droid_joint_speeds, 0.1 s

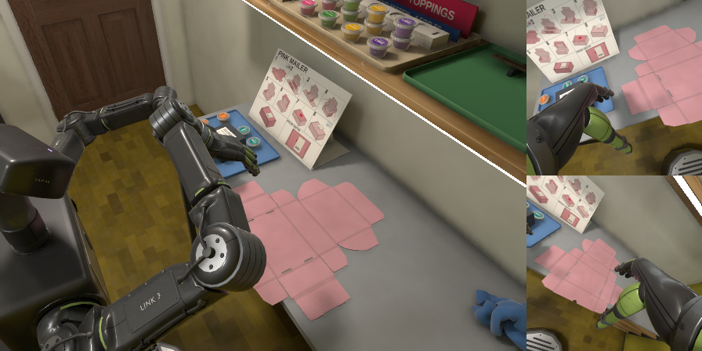R joints 125 16 -84 98 -91 96 -98, 426 17 1149, 0 0 -100, 100 0 0, 96, tips 15 -12 123, 21 106 124, 4 106 125, -13 107 122, -28 104 102. L joints 60 68 -44 104 79 -78 43, 492 321 952, -12 -32 -94, -98 -9 16, 96, tips 15 12 123, 21 -106 124, 4 -106 125, -13 -107 122, -28 -104 102. Torso joints 347. Base. Camera 165 -611 1775, 36 64 -68, 87 -50 0

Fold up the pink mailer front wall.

[-0.03, 0.01, -0.02, 0.05, -0.03, -0.02, 0.04, 0.00, 0.000, 0.000, 0.000, 0.000, 0.000, 0.000, 0.000, 0.000, 0.000, 0.000, 0.000, 0.000, 0.000, 0.000, 0.000, 0.55, -0.58, -0.79, -0.37, -0.31, -0.06, 0.05, 0.00, 0.000, 0.000, 0.000, 0.000, 0.000, 0.000, 0.000, 0.000, 0.000, 0.000, 0.000, 0.000, 0.000, 0.000, 0.000, 0.021, 0.000, 0.000, 0.00]
